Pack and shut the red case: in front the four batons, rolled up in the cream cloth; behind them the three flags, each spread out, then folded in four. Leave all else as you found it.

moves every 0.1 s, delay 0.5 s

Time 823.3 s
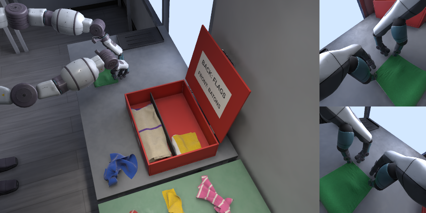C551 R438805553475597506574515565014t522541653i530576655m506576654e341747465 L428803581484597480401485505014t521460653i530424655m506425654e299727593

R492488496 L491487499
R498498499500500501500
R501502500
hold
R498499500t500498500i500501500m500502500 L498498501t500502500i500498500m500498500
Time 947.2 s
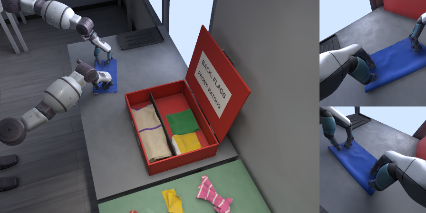C551 R410805533470594516585519550019t521538653i530578654m506578654e336759419 L409805587483596476402481492019t521462653i530422655m506423654e285718621

R469502504500497501500 L511502489500506500500
R469502506500497501500m500501501 L511502487500506500500
R470502507 L509502485499506500500m499497502
R470502509500497501500 L508502484500506500500e512502483
R471502510 L507502484500506500500e510501484
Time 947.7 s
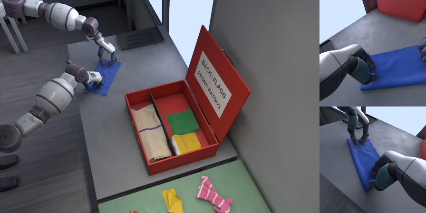C551 R396805533470594514582518554020t521538653i530578654m506579655e333761412 L415805584481596478402481502020t521462653i530422655m506422654e291722613

R473502511500497501500 L506502483500506500500m500496502e509502485
R475502512 L504503482500506500500
R477502512500498501500e500502503 L503503482500506500500
R479502512500498501500 L501503482499505500500
R481502511500497501500 L500502483499505501500
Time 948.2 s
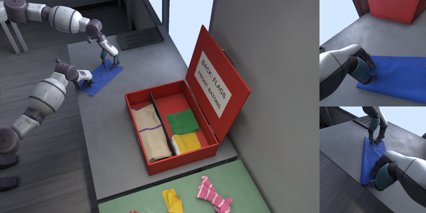C551 R382805536469594513580518557020t521538653i530578654m506578655e331764409 L420805577479596480403481513020t521462653i530422655m505422655e296724605

R483502512 L499502484500504501500
R486502511500498501500 L499503484500504500500
R488501509 L498503487500503500500m501497501
R490501508 L498503489499503501500
R494502505500499500500 L499502493
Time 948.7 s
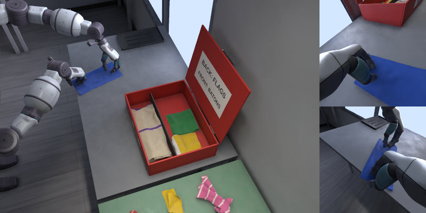C551 R371805542468594512578519560019t521538653i530578654m506578655e331765411 L421805569477596482404481522020t521462653i530422655m505422655e299725600

hold
hold
hold
R501497500 L499498500500500500500m499497501
R501492500501500500500t500498500i500502500m499504500 L497492501500500499500t500502500i500498500m499495501
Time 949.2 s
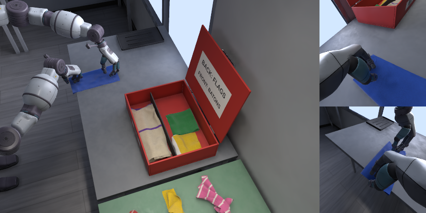C551 R365805546468594511576519562019t521538653i530578654m506578655e330766414 L420805563476596483405481527020t521462653i530422655m506421654e300726598

R500487497503501494500t500494500i500505500m499507500 L492482503500499494500t500505500i500494500m499492501e484484531
R499484493506501488500t500491500i500508500m500508499 L484474504500497489500t500509500i500491500m500493499e472476549
R497484490508501484500i500507500 L476472503500496485500t500507500m500496499
R496485489509502484500 L471475501500496485500m500499499
R496488487509502484500 L468481499500497485500
R497491486508502484500e483505470 L468485499499497485500
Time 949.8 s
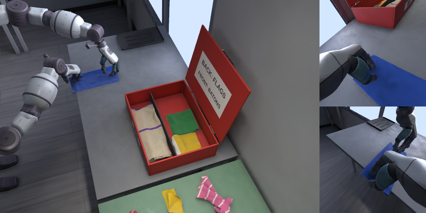C551 R365804546468594512576518562022t521537653i530579654m505581655e330766412 L420803563477596484405482527024t521463653i530421655m506417655e298723603

R497493484508501484500 L466489498499497485500
R496495483508501484500m500499500 L464491497499497486500
R495499482508501484500 L463494496500497486500
R495502482509502484500 L464496496500496486500
R496507483509502484500 L464499496500496485500
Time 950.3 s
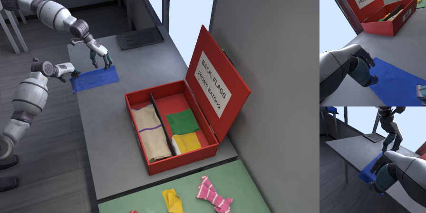C551 R365796541495597525579488560038t521529653i530587654m506588654e324768398 L408791564503599484402506521038t521471653i530413655m505412654e279711628

R497511485509502484500e465522477 L465501496500496485500
R497514487508502483500 L465503496500497485500
R497516489508502483500 L465505496500496485500e458546510
R498518491508502483500 L465508496500496485500e458546506
R498519493509502484500 L466510495500496485500e459547501
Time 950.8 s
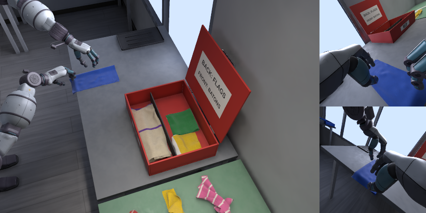C551 R365794533522590538573459555038t521529653i530587654m506587654e310775384 L391787562529595485406531515038t521471653i530413655m505412654e258722643

R499521496509502484500 L467514495500496485500e459548497
R500520498509502483500 L468516495500496485500e460547494
R500521499508502484500 L471519495500496486500e464545491
R501519499507502485500e420553544 L476520495500496486500e468541488
R501516498505502489500e432540543 L480523495501496486500
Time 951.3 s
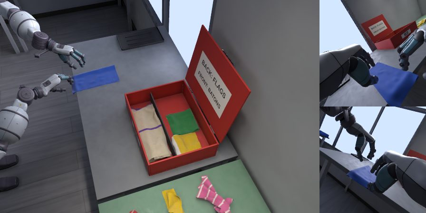C551 R364800528546574549559433545038t521529653i530587654m506587654e289790378 L374788559553584487416554510038t521471653i530413655m505412654e237744647

R501512498e459522528 L482529495501496486500
Re484509512 L486535495500496485500
R501501500 L493539495500495485500
L498532496500496488500
L501519498501498493500
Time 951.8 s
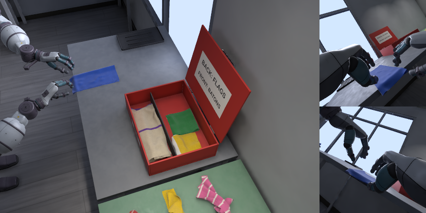C551 R365808528563552557540415534038t521529653i530587654m506587654e256812393 L360794556572569490432573505038t521471653i530413655m505412654e220764643

hold
hold
hold
L500501501
hold
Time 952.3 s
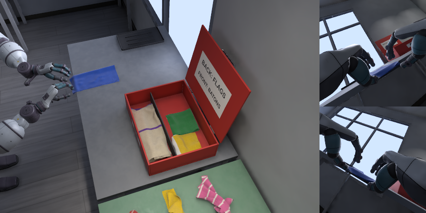C551 R365810527565550557538413533038t521529653i530587654m506587654e252814396 L355808554586551495449586502038t521471653i530413655m505412654e212781633

L500501501
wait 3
R503503502t501499500i500501500m500502500 L504504498t500501500i500499500m500499500
R506506504 L509508496
R510508506t500499500m500501500 L513509496
R513507507 L516507499
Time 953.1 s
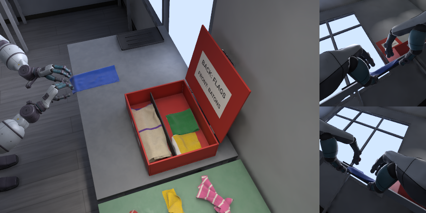C551 R365810527565550557538413533038t521529653i530587654m506587654e252815396 L355809554587550495450587503038t521471653i530413655m505412654e212782633

R514503507 L517504500
R513501506t500502500i500499500m500499500 L515501500t500499500i500502500m500502500e513501496
R510498504m500499500 L511497501t501497500m500501500
R506496502t500506499i500496499m500499500 L506495501t501493499i500504499m500502499
R502494500t500502500i500498500m500498500 L502494501t500498500i500502500m500502500
R499493499t500504500i500496500m500496500 L499492500m501500500
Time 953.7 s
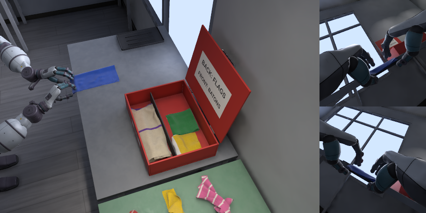C551 R369813530565550557538413532040t521528653i530588654m506588654e253817402 L361812553587550495450587503039t521472653i530412655m505412654e216785629

R497492499m500496501 L497491500t500496499i500503500m500501500
R496492499t500503500i500496500m500496500 L496491500t501489497i500507498m500504499
R498494499t500499500i500501500m500500499 L497494500t501486497i500509498m500505499
Rt500504499i500498499m500499499 Lt499504502i500499501m500500501
Rt500499500i500499500m500499500 Lt499506503i500499502m500501501
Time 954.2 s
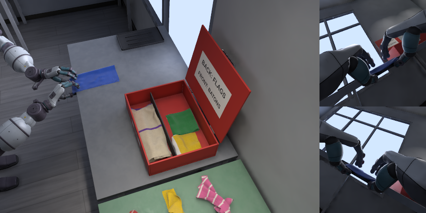C551 R373811531565550557538413532033t521532653i530585654m506586654e258815401 L365810553586550496450587503033t522468653i530415654m505414654e219784630

Rt500499500i500501500m500501500 Lt499506502i500497501m500499501
Rt500504499i500498500m500499500 Lt501494498i500504499m500504499
Rt501511497i500494498m500497499 Lt500499500i500501500m500503500
Rt501514497i500492498m500496499 Lt500496500i500502500m500501500
Ri500494499m500497499 L500499499t500493499i500504499m500501500
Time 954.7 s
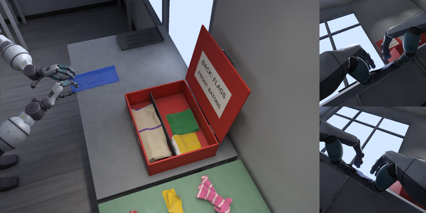C551 R372808531565550557538413533026t522536653i530582654m506583654e260814398 L364807553586550496450587503022t522462652i530420654m506417654e218783631

Rt499491503i500506502m500501501 Lt500502500i500499500m500501500
Rt499491503i500506502
R500500500t499491502m500500501
Rt500497501i500500501
hold
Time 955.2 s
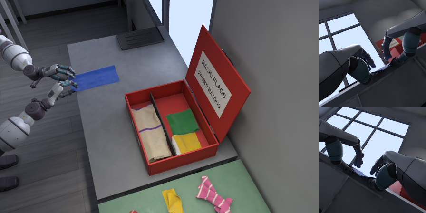C551 R372808531565550557538413533011t523546650i530575652m506580653e260814398 L364807553587550496450587503020t522461653i530422654m506419654e218783631

hold
R500501499t500502500i500498500 L500501500
R499502499t500505500i500495500m500496501 L499502500t500496500i500503500m500504500
R499503499t500505500i500495500 L498503500i500504500
R499503499t500505500i500494500m500495500 L498503500i500504500m500505500
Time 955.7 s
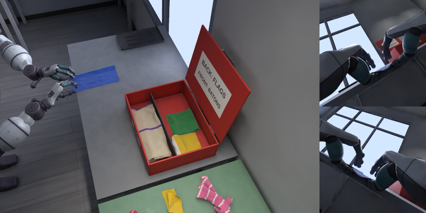C551 R371808531565550557538413533023t521536653i530580655m506580654e260814398 L364807553587550496450587503022t521463653i530421654m506420654e218783630

R499503499t500501499i500498499m500499499 L498503500t500497500i500504500m500505500
R499502498t500504499i500496499m500498499 L498503500t500497500i500504500m500505500
R499502498t500501500m500498500 L498503500t500497500i500504500m500505500
R499502499t500503500i500496500m500496500 L499503501t500497500i500504500m500505500
R499502500t500503500i500496500m500496500 Lt500497500i500504500m500505500
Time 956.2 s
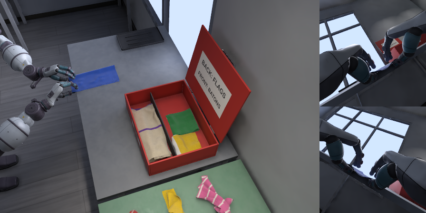C551 R371809530565550557538413533013t522541653i530574655m506575655e258815399 L363808553587550496450587503015t522460653i530424654m506425654e217783630

Rt500504500i500496500m500495500 L500501500t500497500i500505500m500505500
Ri500496500m500495500 Lt500496500i500505500m500505500
Rt499503500i500496500m500495500 Li500505500m500505500
Rt499504500i500495500m500495500 Lt500495500i500506500m500505500
R500501500t500505500i500494500m500495500 Lt500497499i500506499m500502499
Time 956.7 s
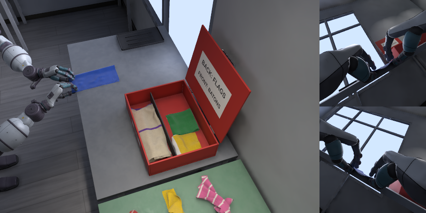C551 R371810530565550557538413533005t522545653i530569654m506571654e256815400 L362809553587550496450587503004t522456653i530430655m506433654e217784630

R500501500t500506500m500494500 Lt500492498i500506498m500504498
Rt500506498m500497498 Lt500488496i500508497m501506497
Rt501512496i499492497m501494497 Lt501485496i499509497m501507497
Rt501516495i499490496m501493496
hold
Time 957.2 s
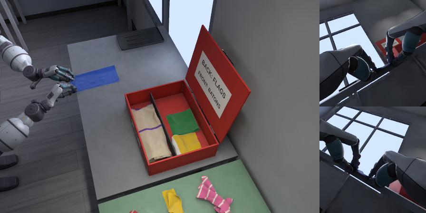C551 R370810530565550557538413532000t521546654i530565656m506566656e256815400 L362809553587550496450587503001t522456654i530434656m505436656e217784630

Ri500492497
hold
R501500501499500501500 L500502501500500502500
R502495502497499504500 L501498501499500506500e504491507
R503491502495498507500 L503494502499501510500
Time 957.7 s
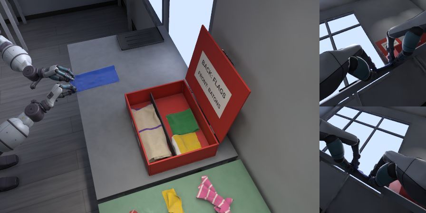C551 R370810530565550557538413533000t521546655i530561654m506565655e256815400 L362809553587549496451587503000t522455654i529434656m506436656e217784630

R505487501493498510500 L505488502499502512500
R505483503492498512500m500497499 L506483503500502514500
R508477505492498512500 L509476505499502514500
R512475506491497512500 L513473507499502515500e526458520
R518474508491497513500e560449497 L518473508499502515500i500509497e531454519
R525473510491498513500 L525472510499502515500e535451516
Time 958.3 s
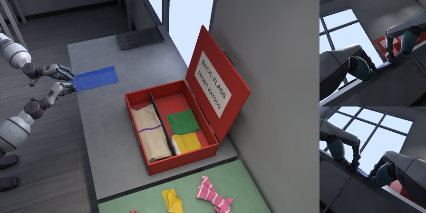C551 R371807530560558555544418538000t521546655i530561654m506561654e275804388 L363807553581558494442581502000t522454654i529435655m506439654e219779634

R529475513492498513500 L530476513499502515500e536451512
R535474515492498513500 L535475515498502515500e538449509
R538477516492498513500 L537477516498502515500e539448505
R539479517492498513500 L539479516498501516500
R540484516492498513500 L540484515499501515500
